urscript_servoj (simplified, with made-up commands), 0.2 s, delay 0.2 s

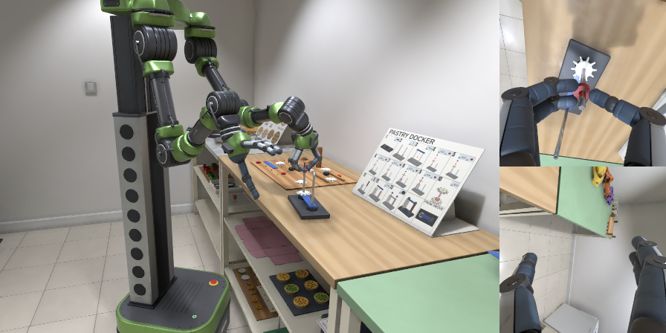R joints 35 9 121 0 -106 -1, 533 -537 227, 74 -50 -45, 37 -25 89, 126, tips 0 -75 146, 12 74 147, -12 74 147. L joints -40 42 60 -38 -92 -107, 611 -141 126, -1 -1 -100, 80 61 -2, 13, tips 0 16 129, 12 -14 130, -12 -13 130. Torso joints 676. Base. Camera 691 -1395 482, -22 94 -26, 97 23 1
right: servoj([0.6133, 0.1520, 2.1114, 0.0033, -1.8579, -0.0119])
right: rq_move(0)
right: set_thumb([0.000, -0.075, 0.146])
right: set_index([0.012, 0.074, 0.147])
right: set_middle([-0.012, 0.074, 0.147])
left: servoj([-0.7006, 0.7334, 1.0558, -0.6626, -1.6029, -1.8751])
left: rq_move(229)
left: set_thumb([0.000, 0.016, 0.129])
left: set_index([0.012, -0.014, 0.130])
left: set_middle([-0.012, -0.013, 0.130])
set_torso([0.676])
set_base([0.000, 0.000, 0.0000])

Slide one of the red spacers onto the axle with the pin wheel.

left: servoj([-0.6866, 0.7367, 0.9043, -0.6270, -1.4882, -1.8008])
left: rq_move(255)
left: set_thumb([0.000, 0.014, 0.128])
left: set_index([0.012, -0.011, 0.129])
left: set_middle([-0.012, -0.011, 0.129])
set_base([0.000, 0.000, 0.0002])
